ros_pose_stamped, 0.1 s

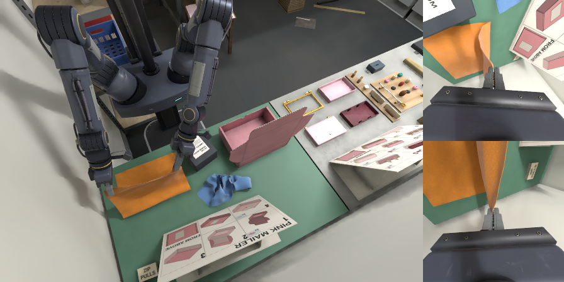R 515 -326 975, 46 -25 -85, 88 1 48, 2. L 530 -71 979, 39 -57 -72, 88 1 47, 2. Base. Camera 855 -50 1754, -42 17 -89, 42 91 -3
right_pose: {position: {x: 0.5147, y: -0.3259, z: 0.9753}, orientation: {x: 0.698, y: 0.661, z: 0.084, w: 0.261}}
right_gripper: {position: 0.0018}
left_pose: {position: {x: 0.5300, y: -0.0713, z: 0.9787}, orientation: {x: 0.702, y: 0.606, z: -0.042, w: 0.372}}
left_gripper: {position: 0.0017}
base: {forward: 0.0000, left: 0.0000, turn_left: 0.000}

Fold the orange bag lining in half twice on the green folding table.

right_pose: {position: {x: 0.4819, y: -0.3260, z: 0.9584}, orientation: {x: 0.695, y: 0.652, z: 0.110, w: 0.284}}
right_gripper: {position: 0.0000}
left_pose: {position: {x: 0.4951, y: -0.0701, z: 0.9596}, orientation: {x: 0.705, y: 0.601, z: -0.001, w: 0.378}}
left_gripper: {position: 0.0000}
